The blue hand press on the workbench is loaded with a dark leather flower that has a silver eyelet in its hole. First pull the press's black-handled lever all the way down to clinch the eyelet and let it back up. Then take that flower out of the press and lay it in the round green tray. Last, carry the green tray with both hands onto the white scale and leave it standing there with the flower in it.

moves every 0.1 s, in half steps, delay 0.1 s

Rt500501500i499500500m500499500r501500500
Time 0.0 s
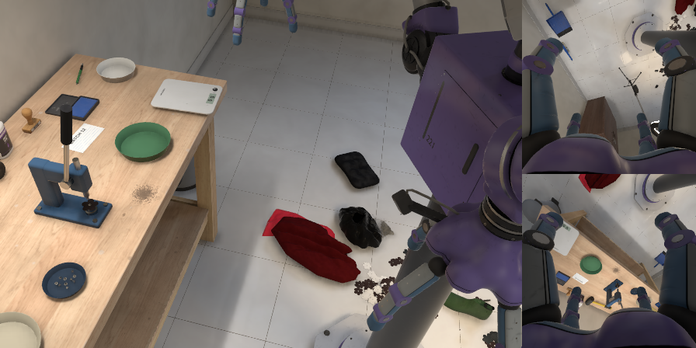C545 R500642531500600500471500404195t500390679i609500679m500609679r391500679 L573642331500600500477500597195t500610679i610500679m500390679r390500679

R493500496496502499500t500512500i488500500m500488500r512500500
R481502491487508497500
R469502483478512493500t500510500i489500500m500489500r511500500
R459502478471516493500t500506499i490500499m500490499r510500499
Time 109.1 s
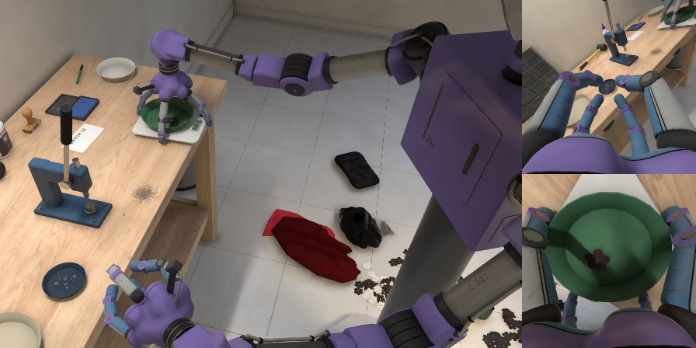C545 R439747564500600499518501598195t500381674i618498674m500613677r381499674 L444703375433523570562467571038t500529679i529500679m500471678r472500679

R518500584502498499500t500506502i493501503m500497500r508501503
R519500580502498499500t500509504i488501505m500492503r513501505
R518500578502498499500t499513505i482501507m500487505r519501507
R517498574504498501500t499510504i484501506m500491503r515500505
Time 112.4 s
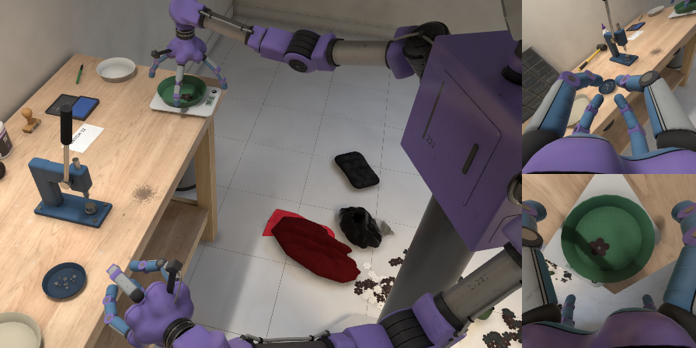C545 R446731593497600503516498599195t500372667i628500667m500628667r372500667 L444703375433523570562467571038t500529679i529500679m500471678r472500679

R518424491
R522430488
R525444485
R525456485
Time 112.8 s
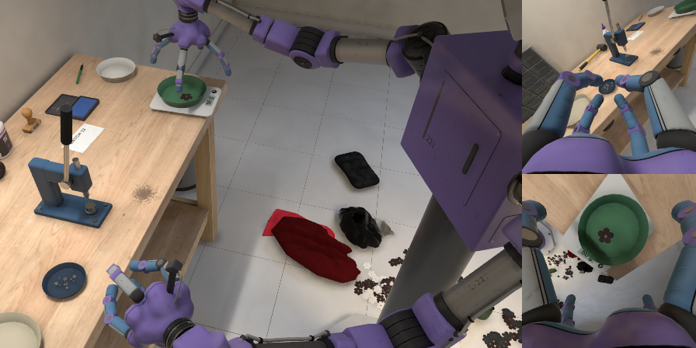C545 R451716591497600503516497599195t500372667i628500667m500628667r372500667 L444703375433523570562467571038t500529679i529500679m500471678r472500679

R518474491
hold
hold
R500500500
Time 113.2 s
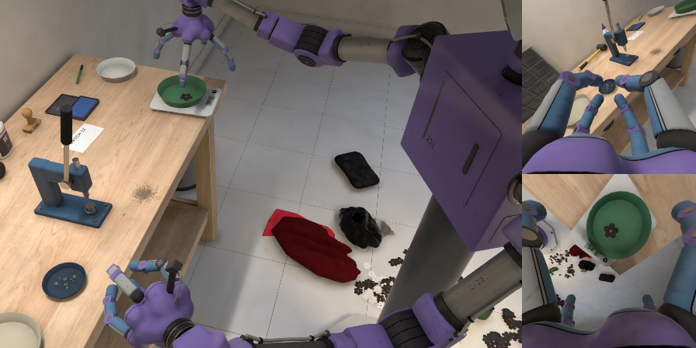C545 R453713590498600503516498599195t500372667i628500667m500628667r372500667 L444703375433523570562467571038t500529679i529500679m500471678r472500679

R500500500500500500500
R500500500
hold
hold
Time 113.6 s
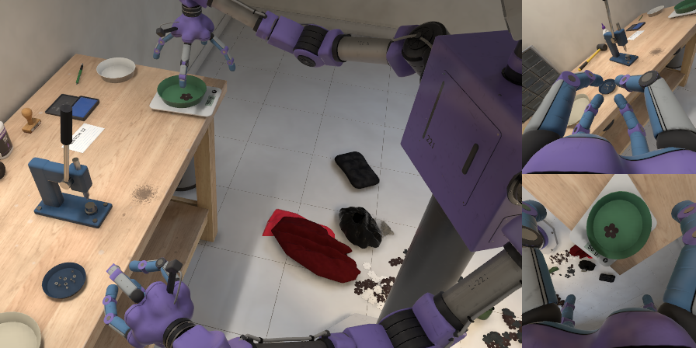C545 R453713590498600503516498599195t500372667i628500667m500628667r372500667 L444703375433523570562467571038t500529679i529500679m500471678r472500679

hold
hold
hold
hold
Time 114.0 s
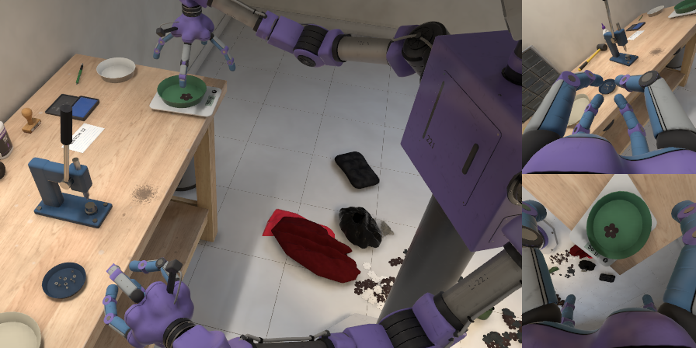C545 R453713590498600503516498599195t500372667i628500667m500628667r372500667 L444703375433523570562467571038t500529679i529500679m500471678r472500679

done
